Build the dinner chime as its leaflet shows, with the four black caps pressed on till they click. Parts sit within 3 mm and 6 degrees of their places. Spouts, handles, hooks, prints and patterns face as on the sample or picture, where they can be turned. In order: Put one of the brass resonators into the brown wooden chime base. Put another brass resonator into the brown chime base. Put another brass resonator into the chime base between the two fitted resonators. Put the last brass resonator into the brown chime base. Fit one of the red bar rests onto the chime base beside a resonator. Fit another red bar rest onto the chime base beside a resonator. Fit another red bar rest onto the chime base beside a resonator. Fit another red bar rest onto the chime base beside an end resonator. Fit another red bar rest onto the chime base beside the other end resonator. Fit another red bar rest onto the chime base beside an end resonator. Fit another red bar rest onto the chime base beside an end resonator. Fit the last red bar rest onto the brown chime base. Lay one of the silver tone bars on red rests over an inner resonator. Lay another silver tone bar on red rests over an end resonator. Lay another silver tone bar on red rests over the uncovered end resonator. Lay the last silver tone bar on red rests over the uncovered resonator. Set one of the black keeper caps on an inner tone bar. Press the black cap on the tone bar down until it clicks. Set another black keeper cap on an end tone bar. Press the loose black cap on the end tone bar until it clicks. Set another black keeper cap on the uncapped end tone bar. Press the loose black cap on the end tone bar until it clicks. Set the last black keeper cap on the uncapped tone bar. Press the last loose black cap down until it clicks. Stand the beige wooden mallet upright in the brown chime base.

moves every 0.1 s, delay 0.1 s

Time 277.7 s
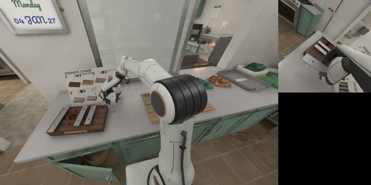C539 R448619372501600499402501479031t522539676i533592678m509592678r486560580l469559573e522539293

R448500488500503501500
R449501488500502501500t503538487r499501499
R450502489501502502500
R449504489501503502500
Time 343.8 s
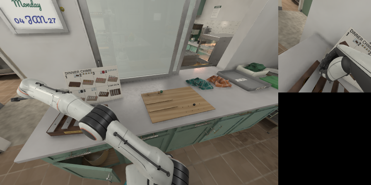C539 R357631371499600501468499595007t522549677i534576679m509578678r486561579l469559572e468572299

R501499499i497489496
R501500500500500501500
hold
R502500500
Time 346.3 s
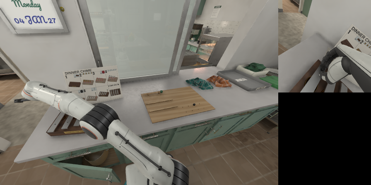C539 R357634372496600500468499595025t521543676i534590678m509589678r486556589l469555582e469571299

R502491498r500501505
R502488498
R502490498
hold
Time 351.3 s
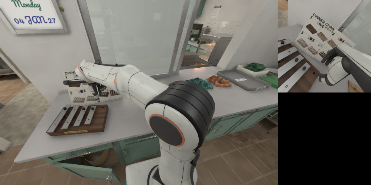C539 R433611379496600500470499595048t522532677i534601678m509601678r486557594l469556585e526535277

R553497505
R552498505
R553498505
R554499505500501499500
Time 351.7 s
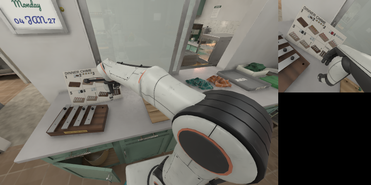C539 R456610382496600500470499596048t522532677i534601678m509601678r486557594l469556585e534534268

R554499505
R553499505
R553499505500501498500
R552499505
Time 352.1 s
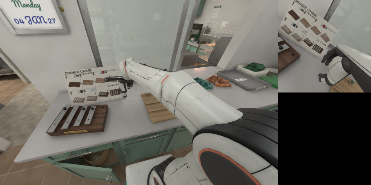C539 R479610384497600500471499596048t522532677i534601678m509601678r486557594l469556585e538535260

R553499506
R553500505
R552500505500501499500
R553499505
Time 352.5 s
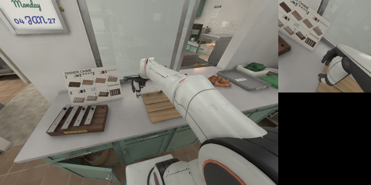C539 R503610387497600500472499596048t522532677i534601678m509601678r486557594l469556585e536535255

R554500505
R552500506
R552500506499501499500
R552500505
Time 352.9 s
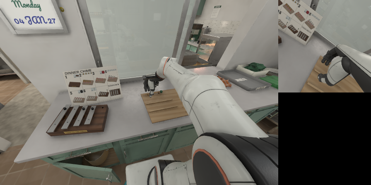C539 R526610389497600500472499596048t522532677i534601678m509601678r486557594l469556585e532535258

R553502505500501498500
R553504505
R552506505
R553508505500501499500
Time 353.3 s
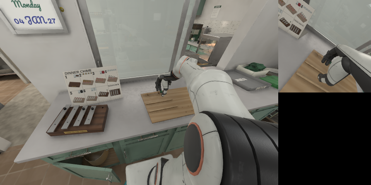C539 R549611391498600500473500596048t522532677i534601678m509601678r486557594l469556585e533534266

R552511505
R550513505
R549516505
R549518504500501498500
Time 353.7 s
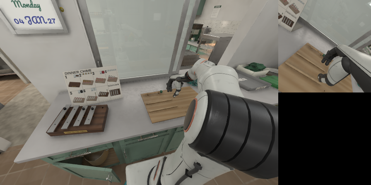C539 R572616394498600500474500597048t522532677i534601678m509601678r486557594l469556585e538535277

R549520504
R548521504500501499500
R548522504
R546522504
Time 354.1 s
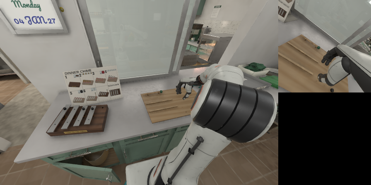C539 R593626396498600499475500597048t522532677i534601678m509601678r486557594l469556585e549538288

R546522504
R547523504501501498500
R544522504
R541523504
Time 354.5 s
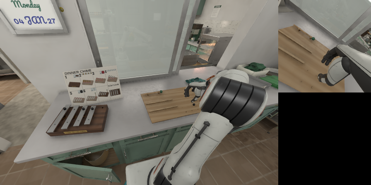C539 R614636398499600500475500597048t522532677i534601678m509601678r486557594l469556585e562544297

R533522503
R522519502
R510511501
R502505500
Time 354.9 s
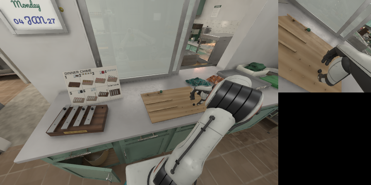C539 R627645400499600499475500597048t522532677i534601678m509601678r486557594l469556585e570550302

R499502499
hold
hold
hold
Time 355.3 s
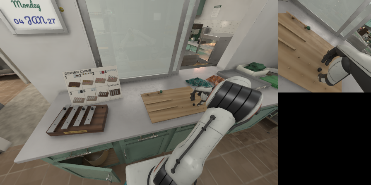C539 R628646400500600500476500597048t522532677i534601678m509601678r486557594l469556585e570549302

hold
hold
R497499500
R496499500
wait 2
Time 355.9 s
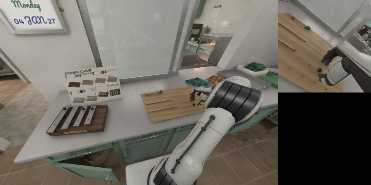C539 R627646400500600500476500597048t522532677i534601678m509601678r486557594l469556585e569549302

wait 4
R499503499t500506499i500495500m500495500
R499507499
R499511499t500506500i500495500m500495500
R499511499i500495500m500495500
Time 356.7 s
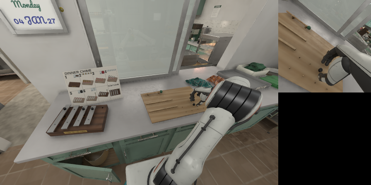C539 R627649400500600500476500597038t522537676i534596678m509597678r486557594l469556585e570550303

R499509499t500503500i500495500m500495500
R499505499500500500500t500504500i500495500m500495500
R499502499t499505500i500495500m500495500
Ri500495500m500495500
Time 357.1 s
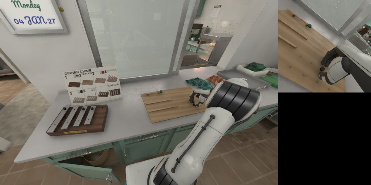C539 R627652400500600500476500597029t522540677i534591678m509591678r486557594l469556585e570550304

Rt499505500i500495500m500495500
Rt500506500i500495500m500495500
Rt500506500i500495500m500495500
Rt500507499i500495500m500495500
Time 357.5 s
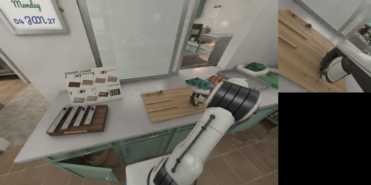C539 R627652400500600500476500597018t521545677i534584678m509585678r486557594l469556585e571550304

Rt500507499i500495500m500495500
Rt500506500i500495500m500495500
Rt500501500i500499500m500495500
Rt500505498i499498499m499498499
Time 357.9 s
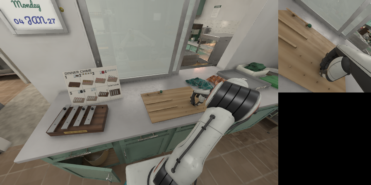C539 R627652400500600500476500597010t521549678i534580679m509580679r486557594l469556585e570550304

Rt501510496i498496498m499496497r500501496l501500497
Rt501516495i498493498m499495497r500500496l501501496
Ri499493498m500495497r500500496
Rr500500496l501501496
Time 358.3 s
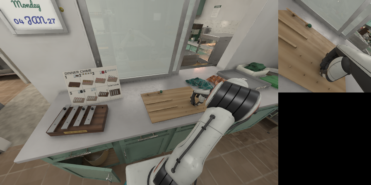C539 R627652400500600500476500597008t521550676i533579678m508579678r486557590l470556581e570550304

R499499500r500500496
R499497500r500501496l501501497
R499493500m500494498r500501496l500501497
R498489499
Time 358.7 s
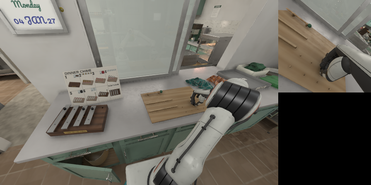C539 R627652400500600500476500597007t521550676i534579678m509579677r486558586l470557578e570550303

R491485499r499501496l500501497
R478482497
R465479496m499494497r499501497l500501497
R458477495
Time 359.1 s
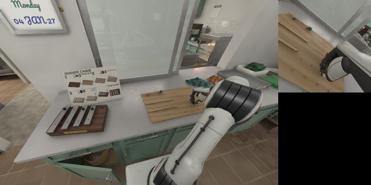C539 R620645399500600500476500597007t521550676i534579678m509579678r486558582l469559574e563545299

R453476494i498493497r500502498
R452476494
R452477494499499501500
R453477494
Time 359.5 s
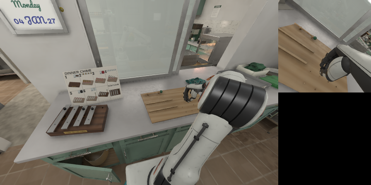C539 R600635397501600500476500597006t521551676i534579678m508579678r486560580l469559572e550538289

R452477494
R450478495
R449480495500499501500
R450482494
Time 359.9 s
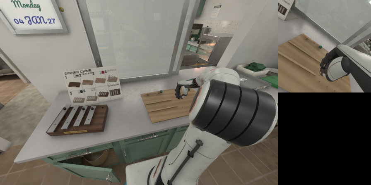C539 R579626395501600500475500597006t521551676i534579678m508579678r486560580l469559572e539535278

R450485494
R449487494499499501500
R448490494
R448493494500499501500
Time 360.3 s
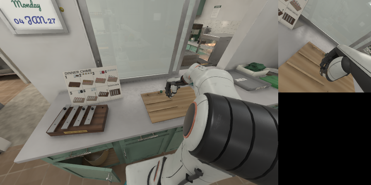C539 R557620392501600500474500597006t521551676i534579678m508579678r486560580l469559572e533534267

R448495494
R447497494500499501500
R448498494
R447499494
